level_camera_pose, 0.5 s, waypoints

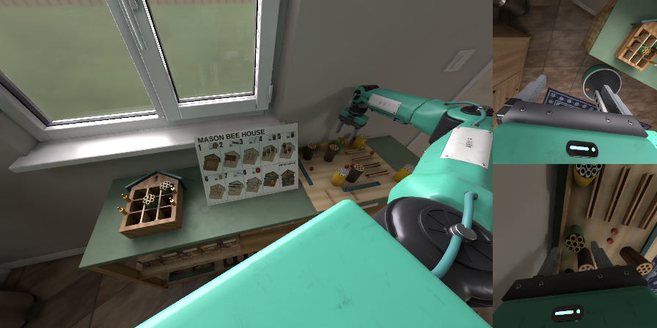R 501 523 676, 0 100 0, 56 0 -83, 62. L -653 213 65, 0 100 0, 88 0 48, 110. Base. Head -28 48. Camera 656, 0 74 67, 100 0 0
R625631419500600500556500417062 L337553266500600500588500548110 B500500500 E500500

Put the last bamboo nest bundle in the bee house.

R625642419500600500556500417062
